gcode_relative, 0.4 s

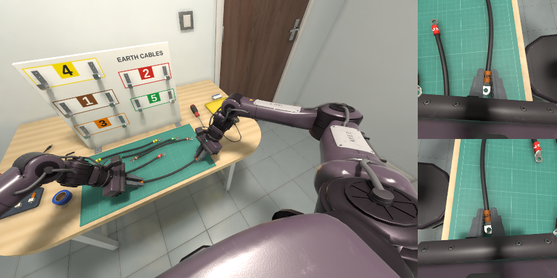R 489 -174 17, 2 57 -82, 99 13 11, 11. L 489 79 16, -1 -58 -82, -98 15 -10, 11. Base. Camera 123 -37 566, 60 -31 -74, -46 -89 0

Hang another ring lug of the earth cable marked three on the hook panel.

T1 G91 G1 X2.7 Y2.4 Z10.2 A0.2 B-0.2 C-0.2 S0.5
T2 G91 G1 X2.2 Y1.9 Z10.2 A0.0 B0.0 C0.0 S0.4
